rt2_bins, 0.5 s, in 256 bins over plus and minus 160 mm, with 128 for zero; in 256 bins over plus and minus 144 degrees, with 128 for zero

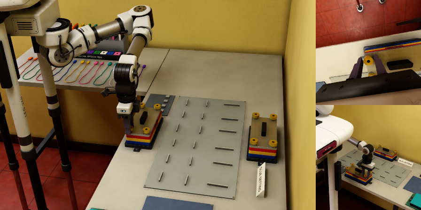R 530 -156 73, 1 0 -100, 5 100 0, 32. Base. Camera 827 -1415 929, -13 85 -51, 99 12 -4

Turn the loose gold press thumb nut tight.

0 128 128 128 128 128 184 180 128 128 128
